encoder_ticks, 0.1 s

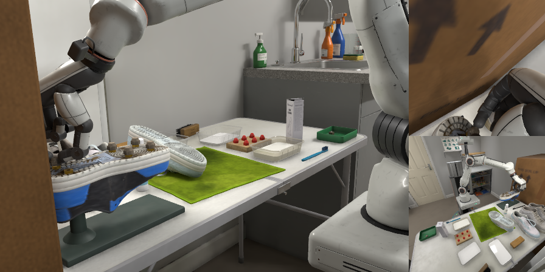R joints -54 18 89 -37 47 28, 499 528 858, 3 1 -100, 88 47 3, 2, tips 24 48 155, 26 80 157, 9 62 97, -14 58 87, -31 57 78. Torso joints 282. Base. Camera -164 844 1072, 66 -71 -24, -73 -68 -3
1436,2248,3064,1626,2580,2361,2,24,48,155,26,80,157,9,62,97,-14,58,87,-31,57,78,282,0,0,2048

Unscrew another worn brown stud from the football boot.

1472,2239,3078,1802,2511,2117,0,26,56,152,27,72,153,9,63,93,-14,59,85,-30,58,77,282,0,0,2048
